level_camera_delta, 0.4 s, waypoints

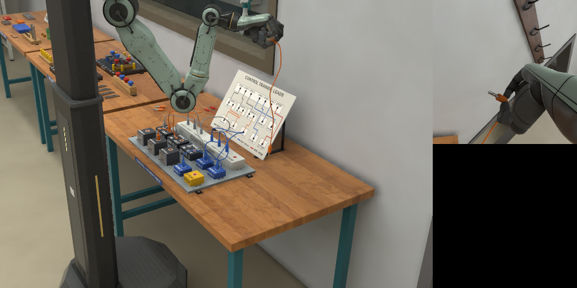R 228 537 1943, 63 76 -16, 77 -63 2, 1, tips 21 41 128, 24 68 131, 8 54 76, -13 52 68. Base. Camera 1078, 0 44 90, 100 -1 0

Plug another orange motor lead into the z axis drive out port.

R502503497501501500499t502511496i501490495m500500500r500500500 B500500500
